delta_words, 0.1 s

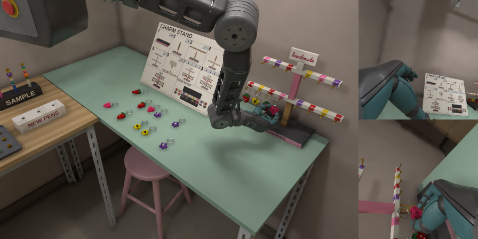R 340 611 847, 67 -1 74, 65 48 -59, 13, tips 15 29 124, 14 69 125, 6 45 63, -10 43 56. L -542 396 1118, 83 52 -21, -45 38 -81, 96, tips 15 12 123, 21 -106 124, 4 -106 125, -13 -107 122. Base. Camera 724, 0 61 79, 100 0 0

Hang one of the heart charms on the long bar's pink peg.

R right 2 away 2 tipaway 0 close 13t501515496i502485496m500500500r500500501 L right 0
